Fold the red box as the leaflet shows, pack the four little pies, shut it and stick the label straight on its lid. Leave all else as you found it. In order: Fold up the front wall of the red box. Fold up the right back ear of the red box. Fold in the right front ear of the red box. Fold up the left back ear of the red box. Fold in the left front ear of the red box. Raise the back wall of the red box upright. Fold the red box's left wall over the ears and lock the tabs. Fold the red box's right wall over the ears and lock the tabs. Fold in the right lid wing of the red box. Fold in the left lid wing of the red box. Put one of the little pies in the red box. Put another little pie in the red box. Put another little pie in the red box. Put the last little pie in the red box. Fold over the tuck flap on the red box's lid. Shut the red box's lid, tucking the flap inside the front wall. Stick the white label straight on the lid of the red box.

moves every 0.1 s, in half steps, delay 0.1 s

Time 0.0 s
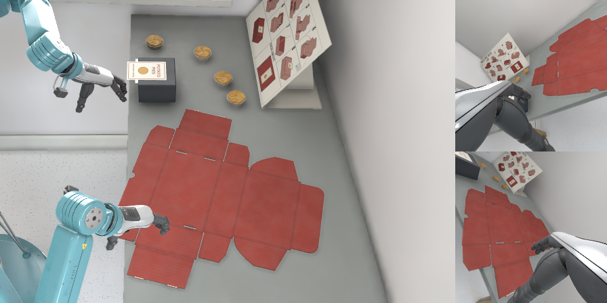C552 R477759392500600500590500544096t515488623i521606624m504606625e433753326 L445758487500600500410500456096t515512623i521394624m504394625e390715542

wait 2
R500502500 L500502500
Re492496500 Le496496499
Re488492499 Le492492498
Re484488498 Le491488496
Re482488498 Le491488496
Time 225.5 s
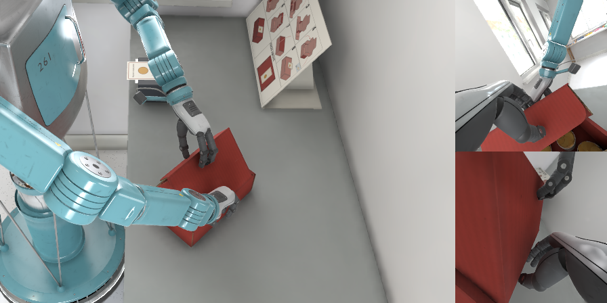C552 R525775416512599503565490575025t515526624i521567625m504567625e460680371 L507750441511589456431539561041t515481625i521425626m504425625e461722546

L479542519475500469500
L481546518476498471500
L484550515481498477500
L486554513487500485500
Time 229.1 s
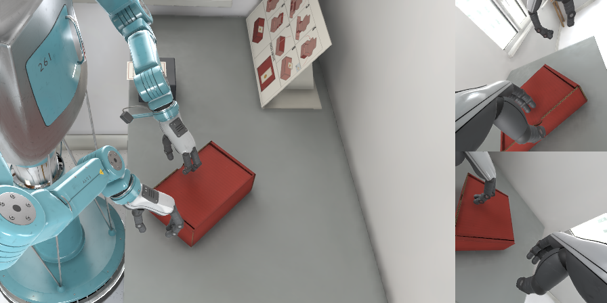C552 R488754395500598483600500501041t515519624i521575625m504575625e438668345 L498764451504600499423504564041t515481624i521426626m504426625e459726541

L470526589491480471500
L461530589491480469500
L454524587491480469500e408494580
L446518586491480469500e408486574
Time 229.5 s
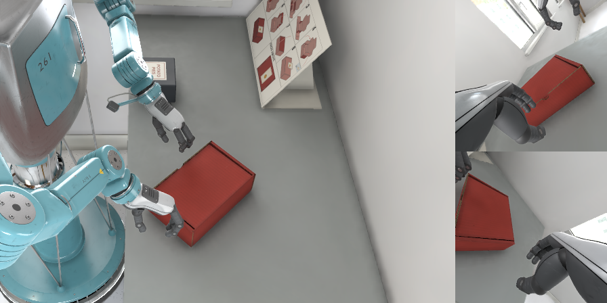C552 R488754395500598483600500501041t515519624i521575625m504575625e438668345 L492769469525597495418524551040t515481624i521426626m504426625e441727559

L441512582491480471500
L439510582491480471500
L437506579491480469500
L435504579491478469500e429470538
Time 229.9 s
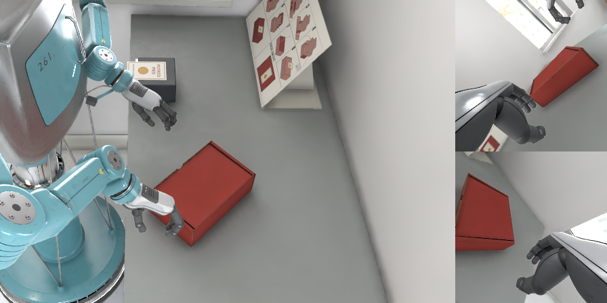C552 R488754395500598483600500501041t515519624i521575625m504575625e438668345 L481771487545589493418544537040t515481624i521426626m504426625e422722571

L434504576493478469500e443472529
L434502574493478469500e452476521
L432500574491480469500
L432500574491480469500
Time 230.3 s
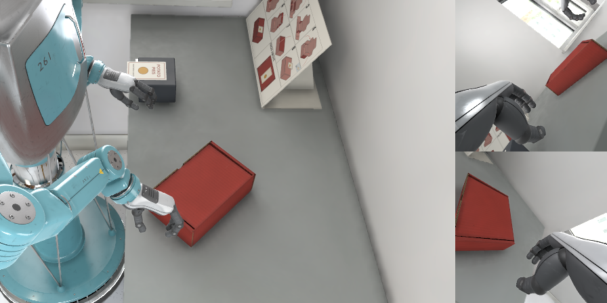C552 R488754395500598483600500501041t515519624i521575625m504575625e438668345 L467770503564577496426563522040t515481624i521426626m504426625e411716577

L432500574491480469500
L434500574491478469500
L436502575491478471500
L443506574491478471500
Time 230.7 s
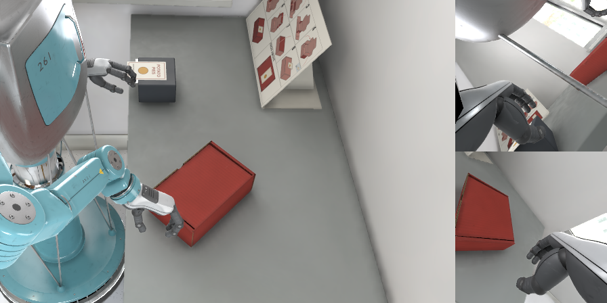C552 R488754395500598483600500501041t515519624i521575625m504575625e438668345 L454770519579561501439579507040t515481624i521426626m504426625e403714576

L468514570492482475500
L495522563496486483500e482510481
L509518539499490489500e485506486
hold
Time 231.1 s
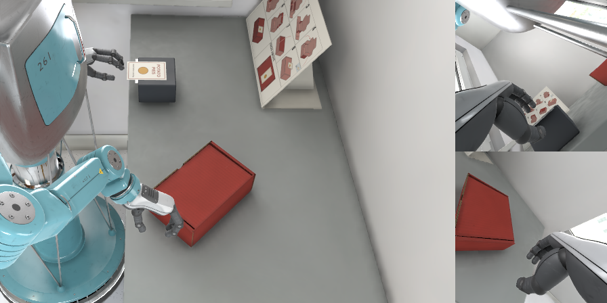C552 R488754395500598483600500501041t515519624i521575625m504575625e438668345 L449772533588548507452588497040t515481624i521426626m504426625e398715573

hold
hold
L520502503t500496500i500507499m500504500
L540502504
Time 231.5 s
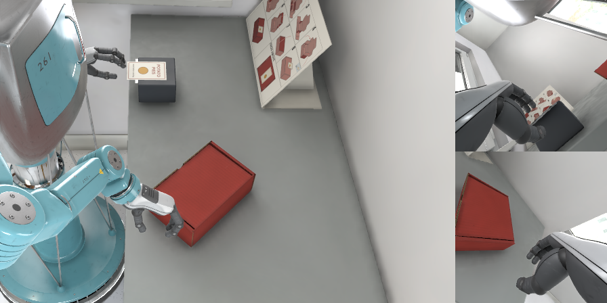C552 R488754395500598483600500501041t515519624i521575625m504575625e438668345 L449773533588547508453588496040t515481624i521426626m504426625e398716573

L550500504t500496501i500506500m500504501
L544500505t500497500i500504500m500504500
L528500503t500496500i500504500m500505500
Lt500495500i500505500m500505500
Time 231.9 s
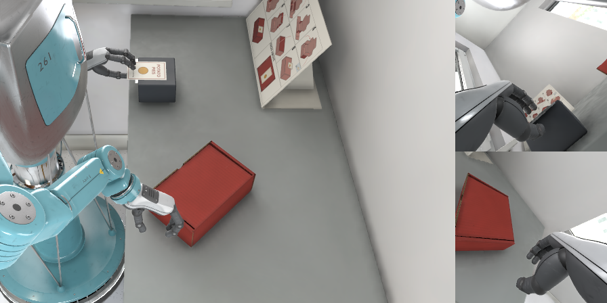C552 R488754395500598483600500501041t515519624i521575625m504575625e438668345 L459773534588547508453588496029t515477624i521434625m504432625e403716574

Li500505500m500505500
Lt500496500i500505500m500505500
Lt500495500i500505500m500505500
Lt500495500i500505500m500505500
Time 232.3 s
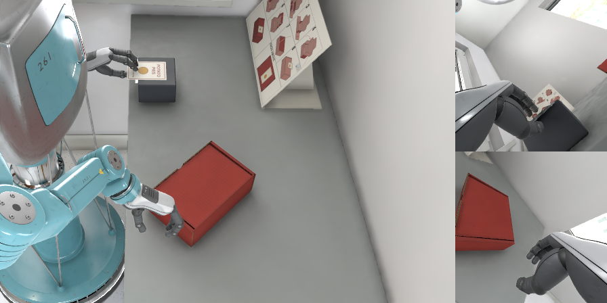C552 R488754395500598483600500501041t515519624i521575625m504575625e438668345 L459773534588547508453588496019t515472624i521439625m504437625e403716574

Lt500495500i500505500m500505500
Lt500495500i500506500m500505500
Lt500495500i500506500m500505500
Lt500495500m500505500
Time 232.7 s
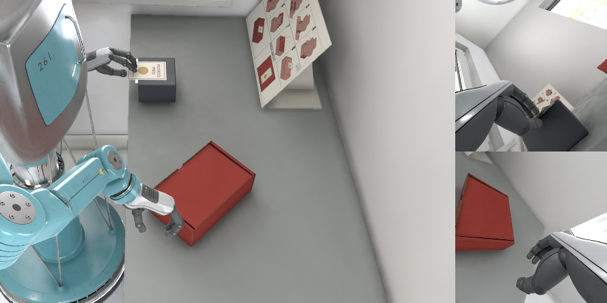C552 R488754395500598483600500501041t515519624i521575625m504575625e438668345 L459773534588547508453588496005t515465625i522446626m504444625e403716574

Lt500495500i499501499m500505500
Lt500496498i499505498m500501499
Lt501491497i499509497m500502498
Lt501486494i499513495m500504497
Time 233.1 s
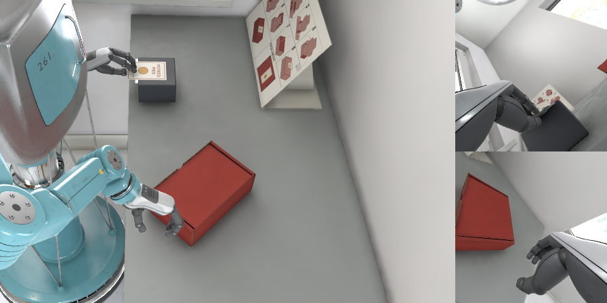C552 R488754395500598483600500501041t515519624i521575625m504575625e438668345 L459773534588547508453588496000t515462624i521447626m504447626e403716574

hold
hold
Li498513495
hold
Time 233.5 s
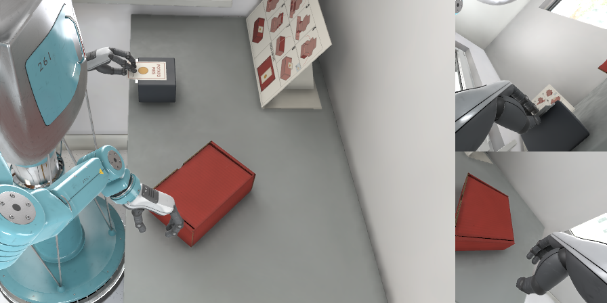C552 R488754395500598483600500501041t515519624i521575625m504575625e438668345 L459772534588547508454589496000t515460623i522448626m504447625e403716574

hold
R515504522506496510500e512508509 L495462495500502502500
R528506546511492521500e531510524 L493422486500504502500
R535508558512490526500e547498534 L501412461499518498500
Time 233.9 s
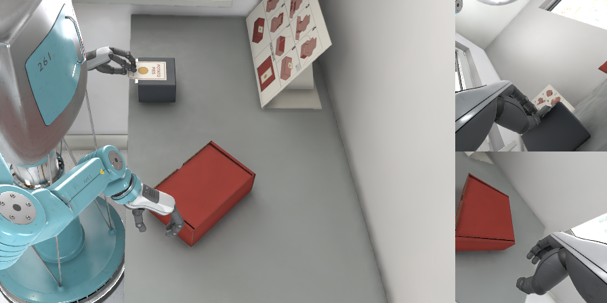C552 R489754396498599484600502502041t515519624i521575625m504575625e438668345 L459770534588547508453588496000t515460623i521449626m504448624e403715576

R535506558515490524500e552490542 L517426438499530494500t502488496m500504498
R537506559515488524500 L530442421498536493500
R534506554513490524500 L536454414498538493500
R520504534509494515500 L537464410498538493500
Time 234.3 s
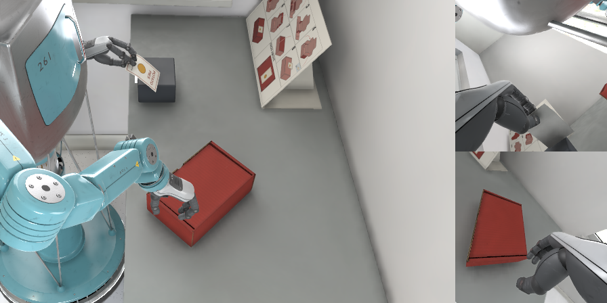C552 R496756410479597494597522512041t515519624i521575625m504575625e451667356 L463753520589545489456590504000t515460623i520450625m504448624e409709583

R507500512 L539470409498538493500
R500500500 L539472407498538493500
L541476407498540493500
L543478408498540493500
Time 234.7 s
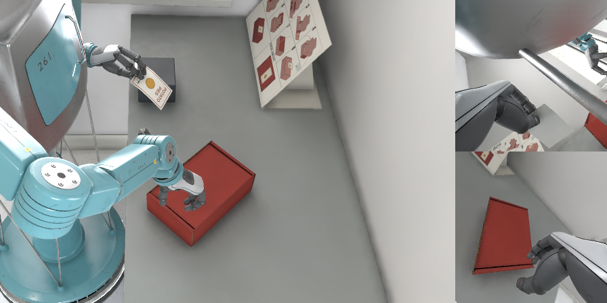C552 R498756413475597496596526514041t515519624i521575625m504575625e452667357 L470746500585540466463592514000t515460623i520450625m504448624e417712581

L543482408497538495500
L544486406497538495500
L546490406497536495500
L550498405499524498500
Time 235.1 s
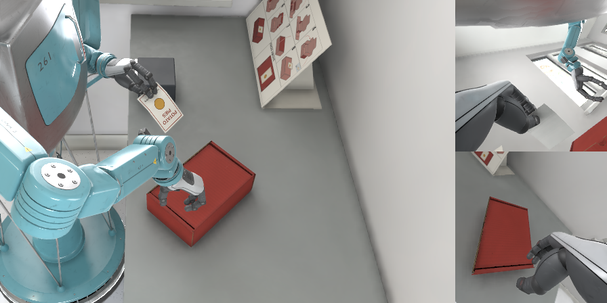C552 R498756413475597496596526514041t515519624i521575625m504575625e452667357 L479743479574535443472594521000t515460623i520450625m504448624e428718575

L551504403
L550516405500502500500
L553530412
L555546421
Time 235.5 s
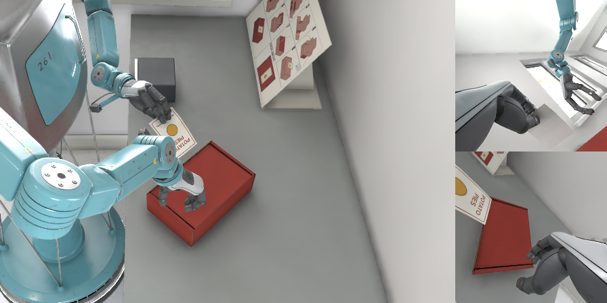C552 R498756413475597496596526514041t515519624i521575625m504575625e452667357 L489745459571534438474594523000t515460623i520450625m504448624e434728559

L553554427
L552560430
L549560436
L532540461
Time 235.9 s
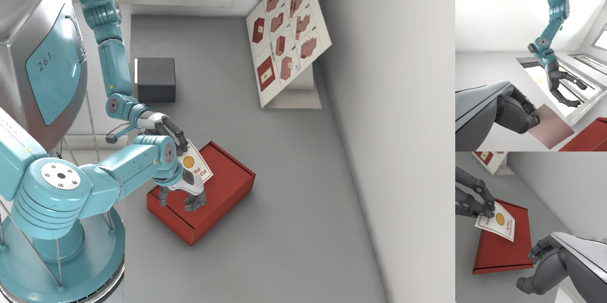C552 R498756413475597496596526514041t515519624i521575625m504575625e452667357 L500756444570534438475594522000t515460623i520450625m504448624e443732540

L512516486
hold
hold
R500500500
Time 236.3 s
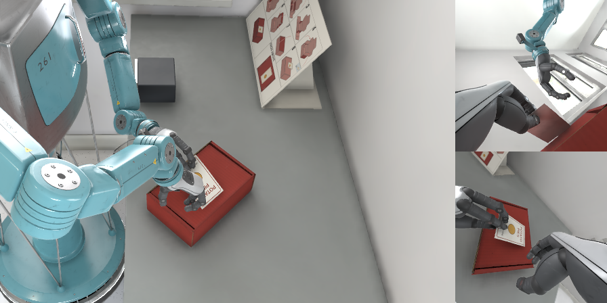C552 R498756413475597496596526514041t515519624i521575625m504575625e452667357 L503759440570534438474594523000t515460623i520450625m504448624e444732537

hold
hold
L500502502
hold
